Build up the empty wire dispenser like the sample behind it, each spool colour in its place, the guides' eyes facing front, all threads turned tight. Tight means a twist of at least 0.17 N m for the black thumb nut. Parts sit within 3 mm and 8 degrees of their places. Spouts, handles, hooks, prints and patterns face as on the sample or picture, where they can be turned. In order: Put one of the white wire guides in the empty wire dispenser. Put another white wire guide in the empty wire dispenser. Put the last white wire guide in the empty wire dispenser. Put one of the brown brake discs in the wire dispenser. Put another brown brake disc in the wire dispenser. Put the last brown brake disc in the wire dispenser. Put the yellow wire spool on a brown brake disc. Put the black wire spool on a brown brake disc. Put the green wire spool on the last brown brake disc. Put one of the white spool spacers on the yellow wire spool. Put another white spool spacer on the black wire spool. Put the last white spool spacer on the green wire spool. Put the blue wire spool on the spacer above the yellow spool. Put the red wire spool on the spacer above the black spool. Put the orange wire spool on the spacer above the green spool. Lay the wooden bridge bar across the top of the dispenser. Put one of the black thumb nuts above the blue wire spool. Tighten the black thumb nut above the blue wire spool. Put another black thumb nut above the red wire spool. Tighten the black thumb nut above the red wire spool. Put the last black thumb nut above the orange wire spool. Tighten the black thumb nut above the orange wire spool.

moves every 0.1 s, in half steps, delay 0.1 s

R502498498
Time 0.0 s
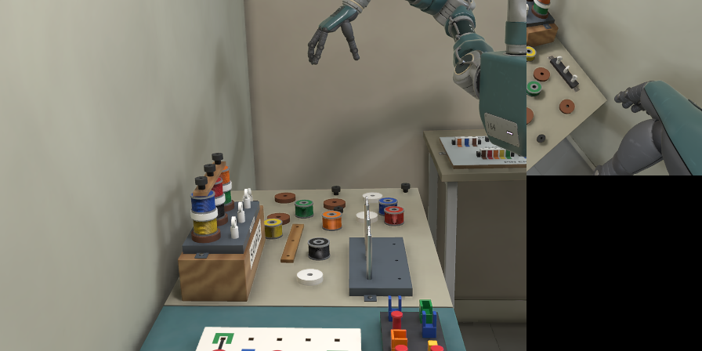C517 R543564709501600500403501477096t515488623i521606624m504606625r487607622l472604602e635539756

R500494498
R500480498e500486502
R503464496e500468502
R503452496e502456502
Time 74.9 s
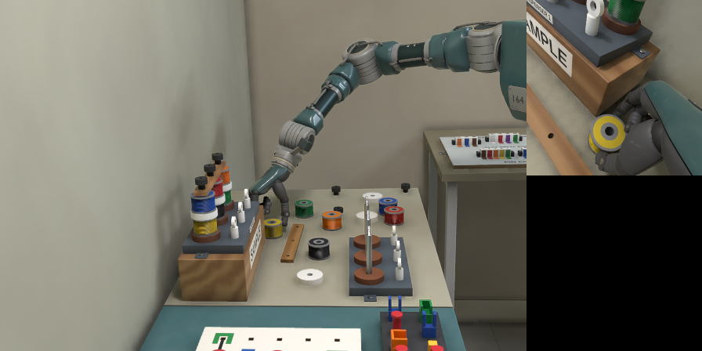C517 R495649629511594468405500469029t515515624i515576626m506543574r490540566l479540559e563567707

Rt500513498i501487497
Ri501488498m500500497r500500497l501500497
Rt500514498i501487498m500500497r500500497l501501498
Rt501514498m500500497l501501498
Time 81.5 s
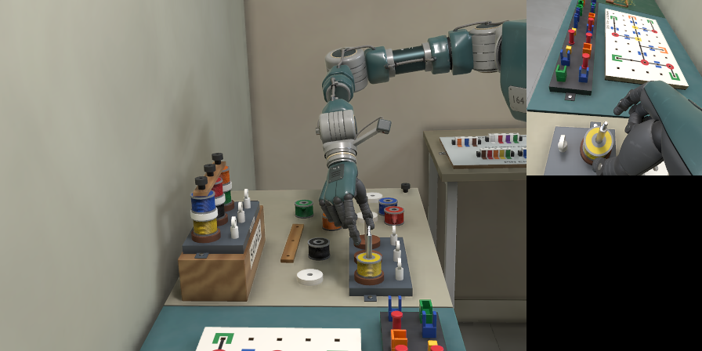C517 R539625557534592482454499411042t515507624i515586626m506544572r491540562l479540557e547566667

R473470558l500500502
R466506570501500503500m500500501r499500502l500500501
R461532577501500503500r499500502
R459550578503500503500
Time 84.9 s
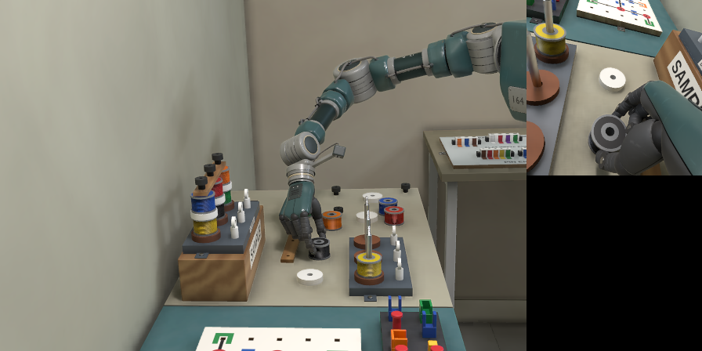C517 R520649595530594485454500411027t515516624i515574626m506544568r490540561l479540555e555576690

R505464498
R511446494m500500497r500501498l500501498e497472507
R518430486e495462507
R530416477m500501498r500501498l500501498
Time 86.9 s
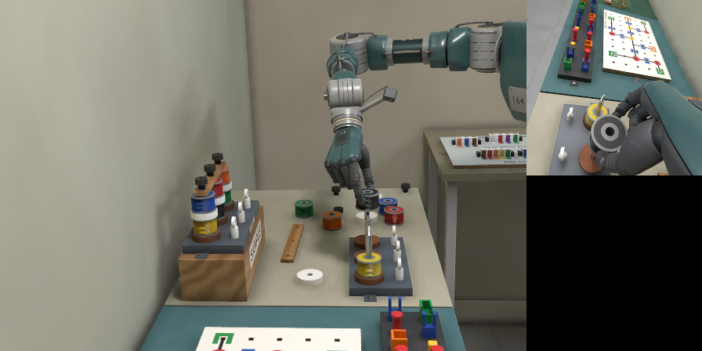C517 R544615575530594484454500411028t515516624i515574626m506545563r489542556l478542551e551559686

R501522498
R503524499t503514498r500501500
R504526500
R503528499
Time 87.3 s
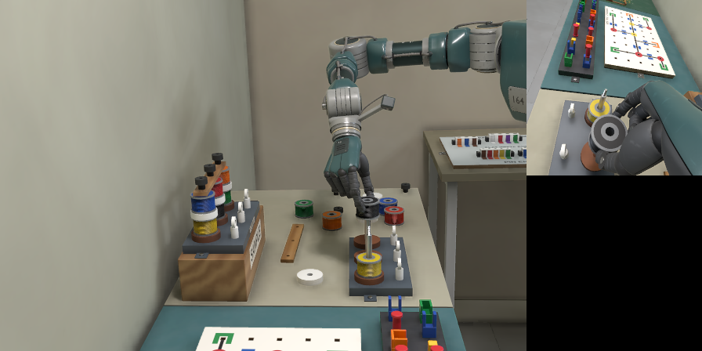C517 R544620576532594484454500411028t515516624i515574626m506545563r489543556l478542551e551561686

R503536499e500512496
R503550499e499518491
R503558499e500524494
R503560499t500514498e500528489
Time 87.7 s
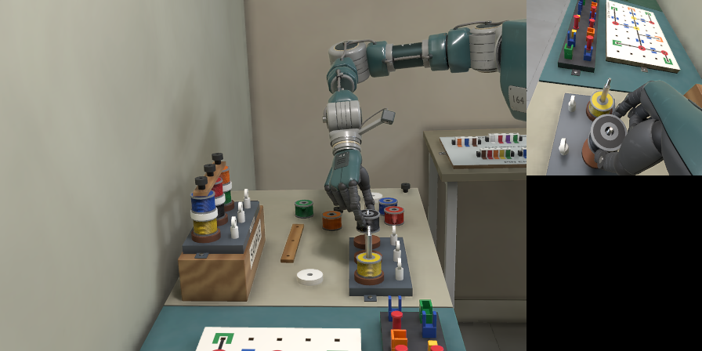C517 R544628576531594484454500411028t517517624i515574626m506545563r490543556l478542551e551564685

R503554499
R503542499
R503526499
R503512499
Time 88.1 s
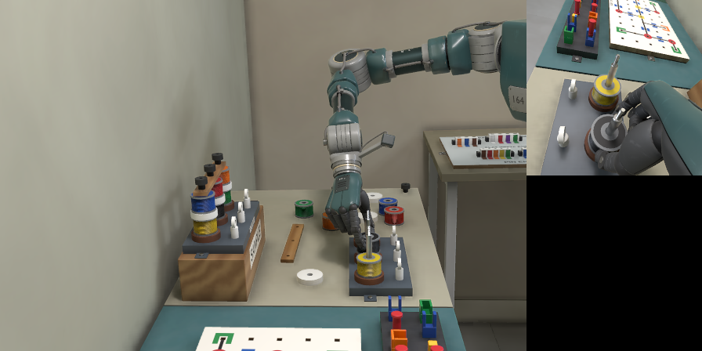C517 R544640576532593484454500411028t516517624i515574626m506545563r490543556l478542551e551570683

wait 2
Rt500507499i500493499
R504500500t500499500i500499500
Ri500501500
R503498499t500498500i500502500
Rt500498500i500502500
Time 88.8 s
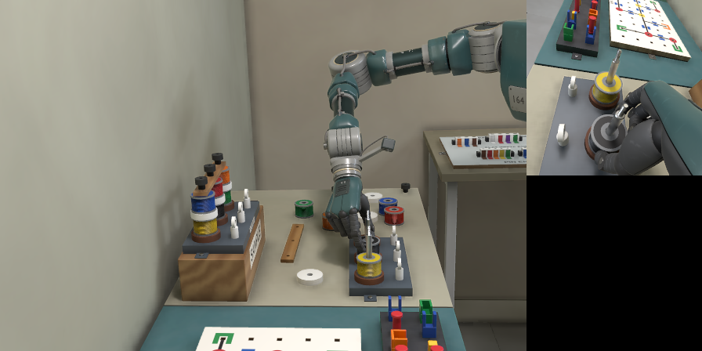C517 R544642576531594484454500411030t516515624i515575626m506545563r490543556l478542551e551570682

R503494499t500497500i500503500
R504482500t500493500i500509500m500499504r500498504l501498503
R504466501i500509500m500498507r500499503l500499503
R500446504t499496500m500498507r500498507l501497504
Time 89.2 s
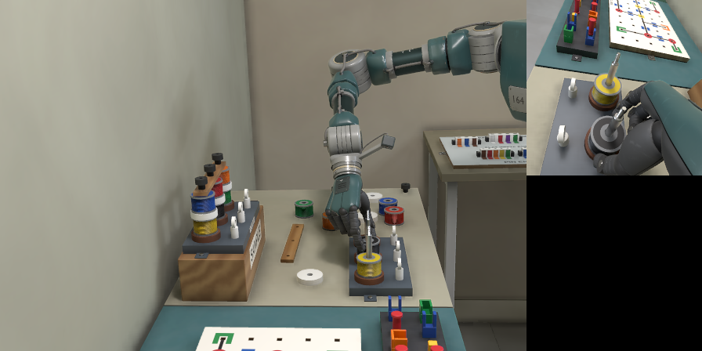C517 R544639576532594484454500411038t516510624i515582626m506545565r490542558l478541552e551570683

R498430510m500499507r500500504l501499505
R495418524m500500505r500500504l500500503e507462531
R488416541r500500502l500500503e514456546
R481428566r500500502
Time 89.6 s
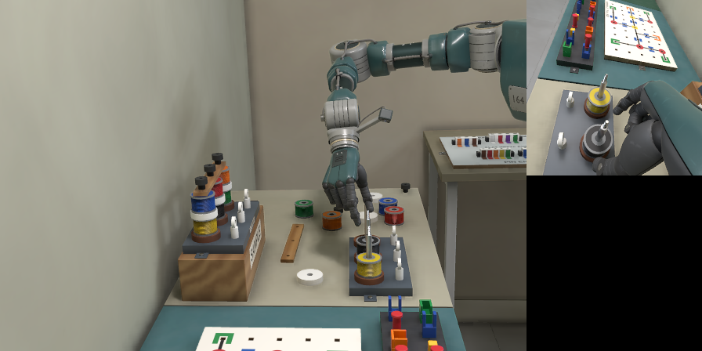C517 R542624580531594484454500411042t515507624i515586626m506543573r490541563l478540557e552564687

R476450583l501499502
R470476593r500500502
R468500599r500499501
R468518599r500499501
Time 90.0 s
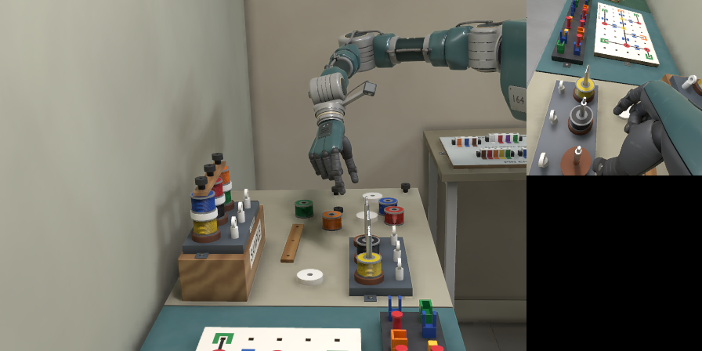C517 R536615598531594484454500411042t515507624i515586626m506543574r490541565l479539559e558559702

R469528597
R469536595502500501500
R470540593e536502540
R470542593
